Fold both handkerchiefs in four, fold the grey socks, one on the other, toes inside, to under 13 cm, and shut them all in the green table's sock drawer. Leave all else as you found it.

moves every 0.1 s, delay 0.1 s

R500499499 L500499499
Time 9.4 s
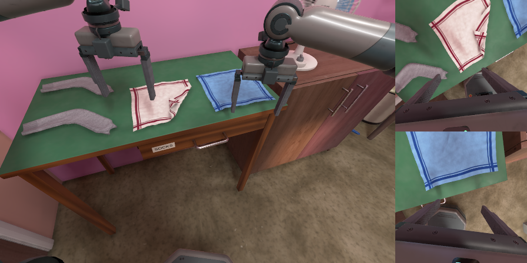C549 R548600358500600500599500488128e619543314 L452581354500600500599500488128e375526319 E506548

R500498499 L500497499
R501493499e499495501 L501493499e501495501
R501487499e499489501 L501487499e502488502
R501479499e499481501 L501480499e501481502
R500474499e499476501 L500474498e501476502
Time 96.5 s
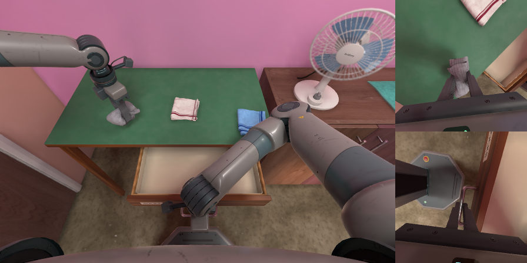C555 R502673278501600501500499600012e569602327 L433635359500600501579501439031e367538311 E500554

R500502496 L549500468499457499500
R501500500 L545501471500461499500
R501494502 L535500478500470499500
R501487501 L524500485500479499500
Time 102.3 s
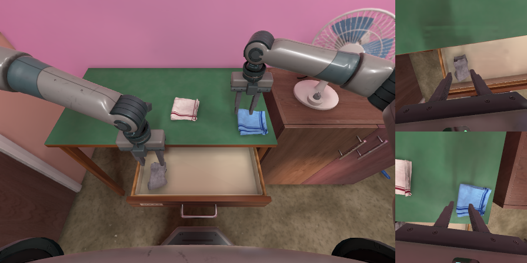C555 R547637367504600499600496492046e617568322 L461646319500600500600500499057e383546324 E500554

L513485557
L514490561500502499495
L514492562
L514493562500502499500e522500512
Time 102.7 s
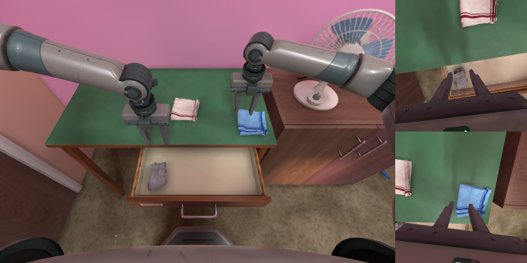C555 R547637367504600499600496492046e616568322 L465639337501600500600499497052e386539326 E500554

L513493562e523500512
L514493562501502498496e526503513
L513493562e526507513
L513494561501502498500e529510514
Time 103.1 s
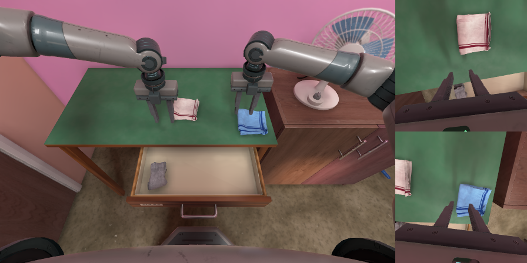C555 R547636367504600499600496492046e617568322 L470636359502600499600498495048e395539330 E500554

L512496556e531511514
L510498549e530509512
L507503534502501500500
L504506520502501500497
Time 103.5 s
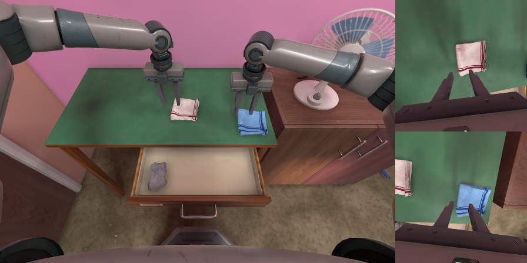C555 R547637367504600499600496492046e617568322 L475635380504600498600496493048e405542334 E500554

L502505508
L500503502
hold
hold
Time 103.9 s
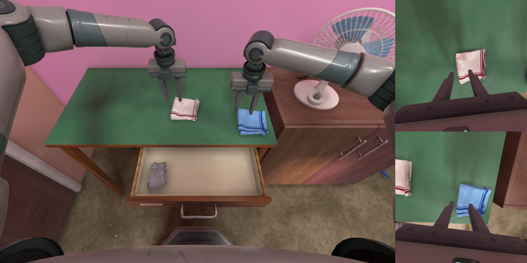C555 R547636367504600499600496492046e617568322 L476636385504600500600496492045e408543336 E500554

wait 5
R499499499 L499499499
L498499499
hold
hold
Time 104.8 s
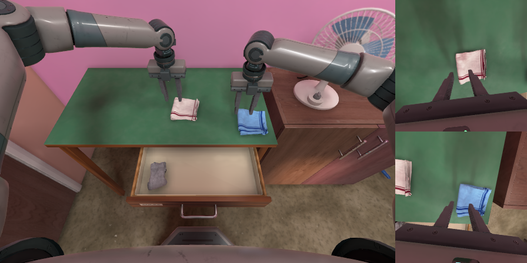C555 R547636367504600499600496492046e616568322 L476636385504600500600496492045e408543336 E500554

hold
R499504499 L500504499
R500511498 L500511499
R500523498 L499523499
